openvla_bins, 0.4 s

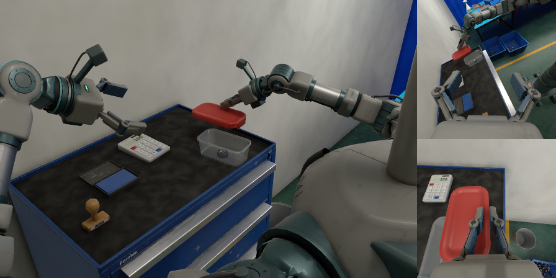R 61 -115 1240, -67 26 70, 57 -42 70, 11. L -144 -56 737, 70 11 70, 44 71 -55, 96. Base. Camera 1621, -1 -86 -51

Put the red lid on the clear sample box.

125 142 94 107 144 102 0 128 128 128 128 128 128 255 128 128 128
